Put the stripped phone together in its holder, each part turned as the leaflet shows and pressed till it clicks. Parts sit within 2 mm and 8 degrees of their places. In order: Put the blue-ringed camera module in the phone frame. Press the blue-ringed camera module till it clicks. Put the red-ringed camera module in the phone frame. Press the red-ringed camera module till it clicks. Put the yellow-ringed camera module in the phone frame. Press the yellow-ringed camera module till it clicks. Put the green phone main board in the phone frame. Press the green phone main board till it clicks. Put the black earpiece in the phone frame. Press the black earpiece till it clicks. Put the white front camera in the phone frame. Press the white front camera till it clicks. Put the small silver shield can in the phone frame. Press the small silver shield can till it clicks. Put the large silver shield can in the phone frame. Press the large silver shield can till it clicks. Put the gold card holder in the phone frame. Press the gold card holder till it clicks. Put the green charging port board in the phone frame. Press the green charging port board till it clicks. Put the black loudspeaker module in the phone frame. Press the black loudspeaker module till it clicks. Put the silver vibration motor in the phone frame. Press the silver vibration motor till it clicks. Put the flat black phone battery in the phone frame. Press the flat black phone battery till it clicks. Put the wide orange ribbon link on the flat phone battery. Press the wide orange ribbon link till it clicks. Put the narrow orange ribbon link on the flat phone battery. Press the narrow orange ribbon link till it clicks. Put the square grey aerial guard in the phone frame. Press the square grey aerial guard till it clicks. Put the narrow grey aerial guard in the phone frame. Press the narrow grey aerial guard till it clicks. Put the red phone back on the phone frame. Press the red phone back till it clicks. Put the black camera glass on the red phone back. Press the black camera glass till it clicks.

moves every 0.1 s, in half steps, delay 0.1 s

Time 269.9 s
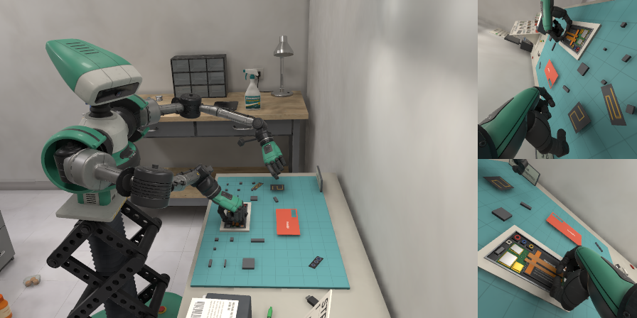C524 R490680532505600499599495487000t517537606i519556608m507543574r490540566l478539559e444602458 L535667592544590497508500600031t516485608i516421609m506457574r490460566l479461559e446607653

R497500530499500494500i501495500
Rt500501500
R500500500t500503500
Rt500504500
Rt500504500
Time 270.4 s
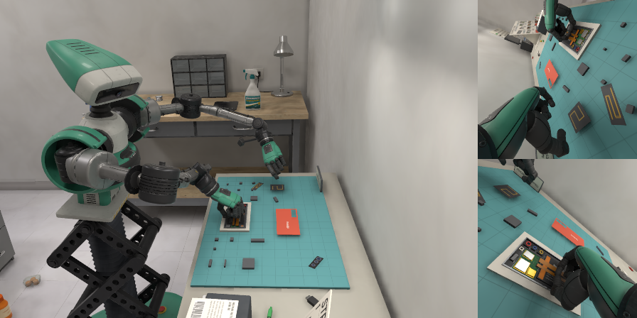C524 R490680536508600499599492487000t517540607i519552608m507544574r490540566l478539559e446603462 L535667592544590497508500600031t516485608i516421609m506457574r490460566l479461559e446607653

R500504500t500501499i500497499
R500510498t500501498i500496498m500500497r500501498l501501498
R499512496502500500500r500500497
R497516497t501505498i501495498m500500497r500500497l501500497
R495518497t501506497i501494497m500500497r500500497l500500498
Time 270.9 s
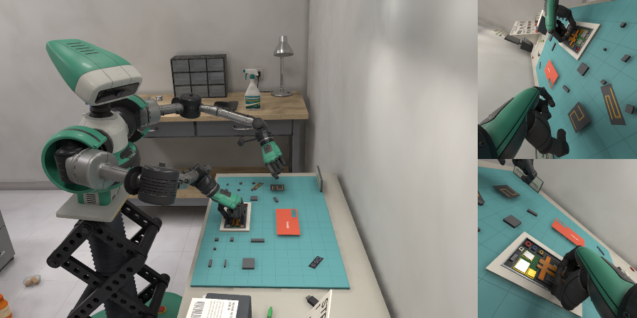C524 R491681536509600500599491487000t517540605i519551607m507544571r490540563l479540557e446604461 L535667592544590497508500600031t516485608i516421609m506457574r490460566l479461559e446607653

R495522497m500500497r500500497l500500498
R495526497t501506498m500500497r500500497l501501498
R495530497m500500497r500500497l501501498
R495534495m500500497l500501498
R493538496m500500497r500501497l500500498
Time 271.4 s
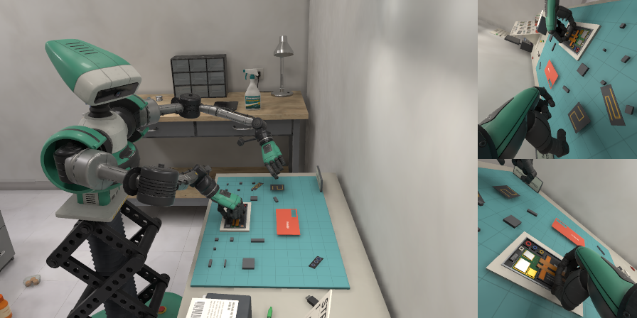C524 R490681536509600501599491487000t517540605i519551606m507544566r490540559l479541554e446604461 L534667592544590497508500600031t516485608i516421609m506457574r490460566l479461559e446607653

R493542496m500500497l500500498
R504502499500500500500m500501498l500501498
R502502500498500500500r499501499
hold
Rr500501499
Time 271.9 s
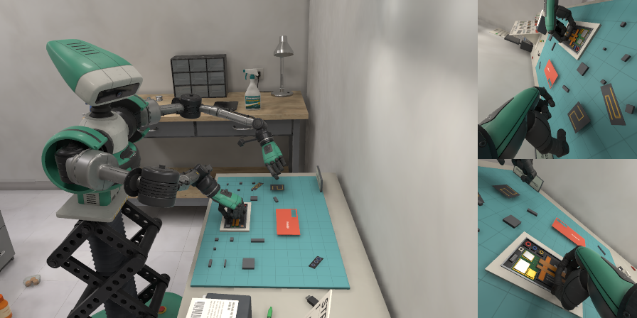C524 R491681536508600500599492487000t517540605i519550607m507545563r490542557l478542551e446605461 L535667592543590497508500600031t516485608i516421609m506457574r490460566l479461559e446607653

Rr500502499
L500500500
R498502500
R496492499
R496480499
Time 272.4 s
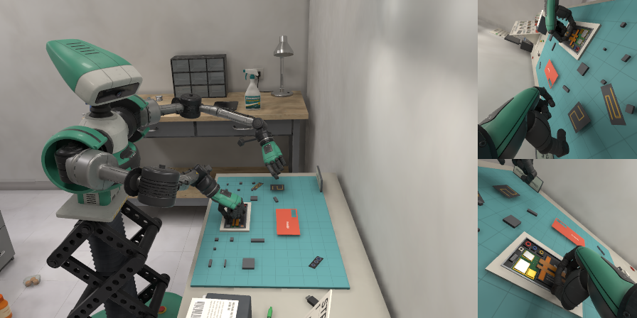C524 R490681536508600500599492487000t517540606i519550607m507545563r490543556l478542551e446605461 L535667592544590497508500600031t516485608i516421609m506457574r490460566l479461559e446607653

R498480500m500500499
hold
R500498500498500500500
hold
R500498500i501495497
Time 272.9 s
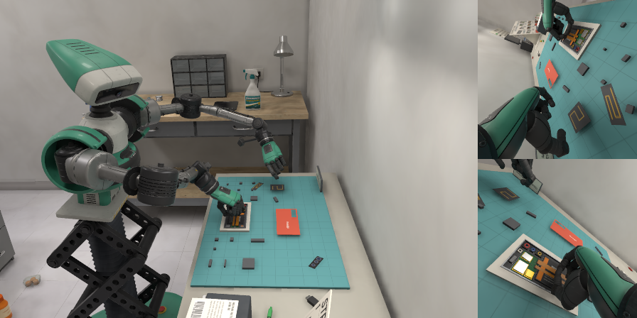C524 R490678536508600499599492487000t517540606i519550607m507545562r490543556l478542551e446603461 L535667592544590497508500600031t516485608i516421609m506457574r490460566l479461559e446607653

R500482498t501499501i500502500m500500502r500499502l500500501 L500502500
R500460492500498500500t499487505i498517503m499499507r500496504l501497503e493474487 L500506500
R506442474500496500500t497478503i496524503r500498508l501498505e480462468 L498510500
R513434452500494502500t498478502i496525502m500499508r500499505l500499504e465460449 L498512500
R521448425501492504500t499486500m500500506r500500503l500500503e449470434 L500514498
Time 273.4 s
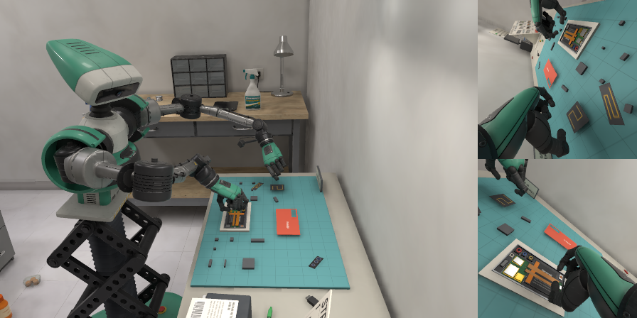C524 R492667530508600499599492490023t515520610i516574610m506543570r490540563l479539556e441596454 L535669592544590496508500600031t516485608i516421609m506457574r490460566l479461559e446607653

R525472408499490504500t500493500r500500502e437484425 L500516498
R529486398499488504500r500500502l500500502e432494428 L500512500
R529496397501488506500t500499499r500500502e432498438 L500514500
R529500397501488506500r500500502l500500502e434502446 L498516500
R531498396499488504500e440504457 L500512500
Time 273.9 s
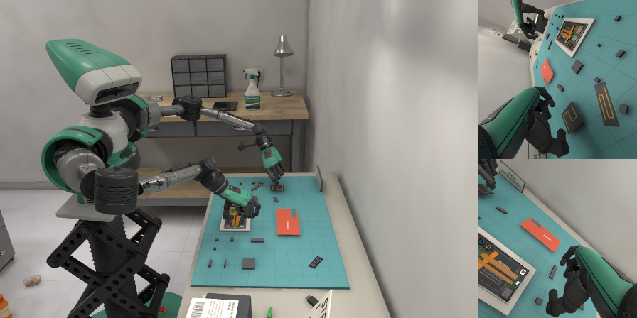C524 R499663503503600500600497501033t515514609i515580610m506544574r490540566l478539559e424594436 L535673592544590496508500600031t516485608i516421609m506457574r490460566l479461559e446609652

R528502403499490504500e454506470 L498516500
R525498414499490502500e462500478 L500512500
R519498432499492502500 L500510500
R513500450500494502500 L500508500
R509500467 L500506500
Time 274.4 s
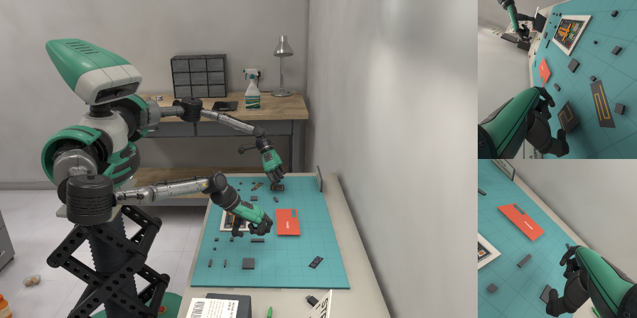C524 R505663482500600500600500509033t515514609i515580610m506544574r490540566l478539559e414595430 L535677592543590497508500600031t516485608i516421609m506457574r490460566l479461559e446611652

R506498480500498500500
R502500491
L500500500
hold
R500498500
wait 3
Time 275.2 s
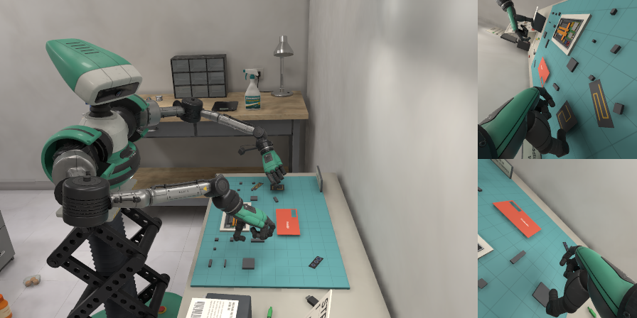C524 R506663479500600500600500510033t515514609i515580610m506544574r490540566l478539559e413595430 L535677592544590497508500600031t516485608i516421609m506457574r490460566l479461559e446611651

L498508500500500502500
L498518500
L498518500
L500514502
L500508502
L500504500
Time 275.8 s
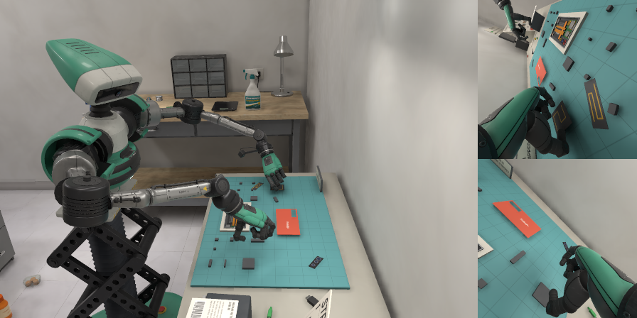C524 R506663479500600500600500510033t515514609i515580610m506544574r490540566l478539559e413595430 L535681592543590497508500600031t516485608i516421609m506457574r490460566l479461559e447613650

hold
hold
hold
Lt500498498i500503499
Lt501496498i501504499
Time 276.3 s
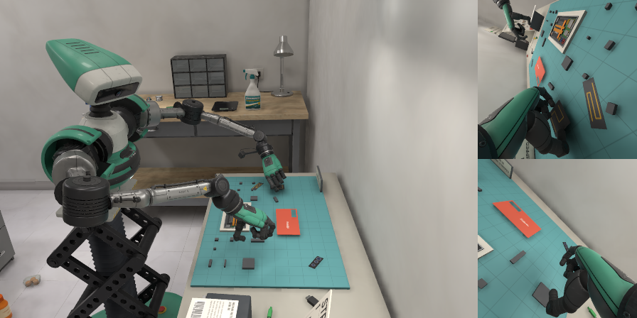C524 R506663479500600500600500510033t515514609i515580610m506544574r490540566l478539559e413595430 L535681592543590497508500600031t516485608i516421609m506457574r490460566l479461559e447613650

Li501504499
Lt500498500i500501500
Lt499497499i500504498m500500499r500500499
Lt500494499i501507498m500500497r500500497l500500497
Lt500492498i501509497
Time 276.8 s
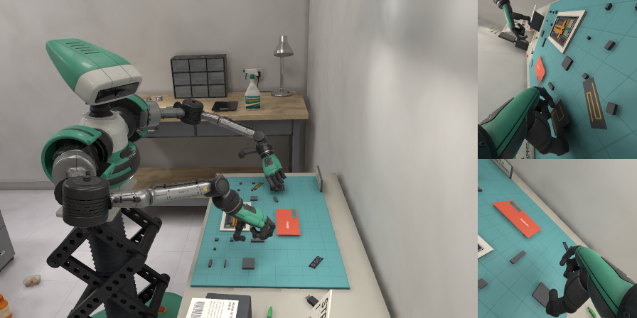C524 R506663479500600500600500510033t515514609i515580610m506544574r490540566l478539559e413595430 L535681592543590497508500600028t516483607i516423608m506457573r490460565l479461558e447613650

Lm500500497r500500497l501500497
Lm500500497r500500497l501499498
Lm500500497l501499498
Lm500500497r500500497l500500498
Lm500500497l500500498
L500496500m500500497r500499497l500500498
L498490500
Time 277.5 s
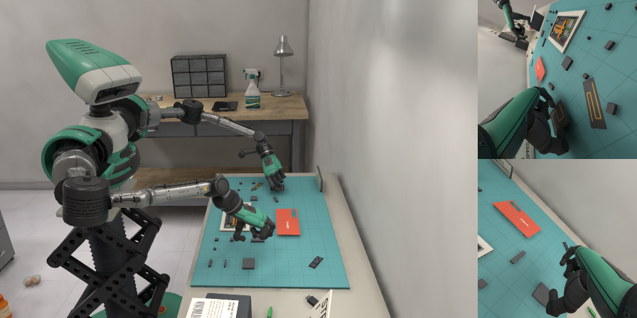C524 R506663479500600500600500510033t515514609i515580610m506544574r490540566l478539559e413595430 L535681592543590497508500600028t516482607i516423608m506457566r490460559l479460553e447613650

L498482499500498500500m500499498r500499498l500499498
L495476495500494500500
L485476487500486500500
L475478479502476500500m500499499r500499499
L470482476502470500500
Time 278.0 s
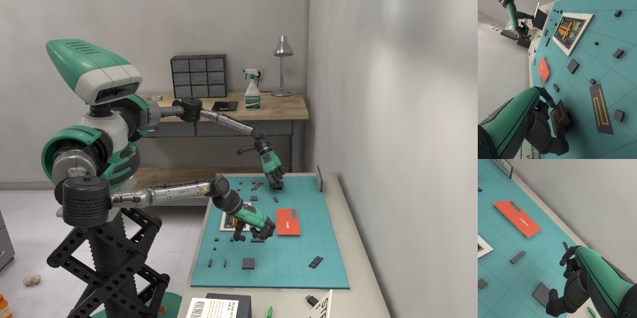C524 R506663479500600500600500510033t515514609i515580610m506544574r490540566l478539559e413595430 L533676590543590501500499600028t516483607i516423608m506456564r490459557l478459551e444608654

L469488472500468500500e493456512
L468494471498468500500r499499499l500499500
L468494471498468500500
L467496473500468502500
L467498473500468502500
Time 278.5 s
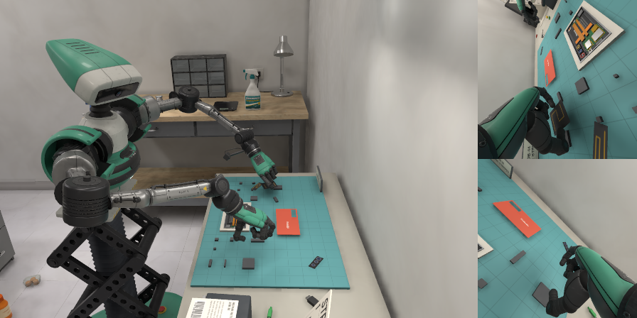C524 R506663479500600500600500510033t515514609i515580610m506544574r490540566l478539559e413595430 L524674583541590513471499596029t516483607i516423608m506455563r489457556l478458551e444598655

L469500472500468500500
L471500472500466500500
L471500472500466500500
L471498472500466498500e515508484
L471498472500468498500
